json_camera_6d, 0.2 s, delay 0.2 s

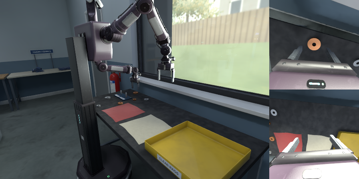R 229 -75 1098, 4 96 28, 69 17 -70, 110. L 9 -16 1688, 4 96 28, 69 17 -70, 84. Base. Camera 526, -5 -96 -28
{"right": {"position": [0.229, -0.075, 1.098], "rotation": [0.722, -0.226, 0.654, 0.690, 0.174, -0.702], "gripper": 0.110}, "left": {"position": [0.009, -0.016, 1.688], "rotation": [0.722, -0.226, 0.654, 0.690, 0.175, -0.702], "gripper": 0.084}, "base": [0.000, 0.000, 0.000]}

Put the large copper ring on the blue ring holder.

{"right": {"position": [0.228, -0.075, 1.097], "rotation": [0.722, -0.227, 0.654, 0.690, 0.174, -0.702], "gripper": 0.110}, "left": {"position": [0.007, -0.012, 1.688], "rotation": [0.722, -0.231, 0.652, 0.690, 0.175, -0.702], "gripper": 0.084}, "base": [0.000, 0.000, 0.000]}
